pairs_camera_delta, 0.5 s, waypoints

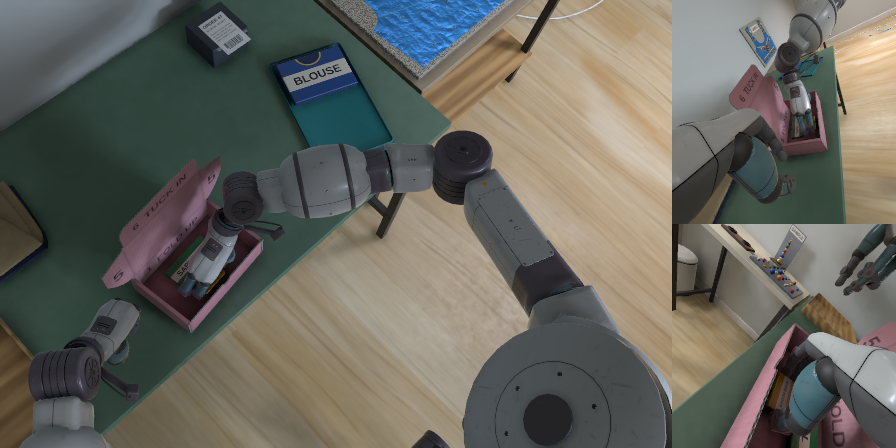R -283 116 1540, -20 33 92, -58 72 -38, 60, tips 22 18 153, 30 99 154, 6 99 154. L -394 218 1297, -11 39 91, -19 89 -40, 13, tips 21 -35 153, 23 -82 155, 8 -54 93. Base. Camera 1509, 11 -39 -91

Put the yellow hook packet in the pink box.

R: position x=+0 y=+0 z=+1 rotation rx=+0.0 ry=+0.1 rz=-0.1 grip=+5 thumb thumb_x=+0 thumb_y=-3 thumb_z=+0 index index_x=+0 index_y=+3 index_z=+0 middle middle_x=+0 middle_y=+3 middle_z=+0 | L: position x=+0 y=+0 z=+0 thumb thumb_x=+0 thumb_y=+0 thumb_z=+0 index index_x=+0 index_y=+1 index_z=+0 middle middle_x=+0 middle_y=+0 middle_z=+0 | base forward=+0 left=+0 turn_left=+0.0
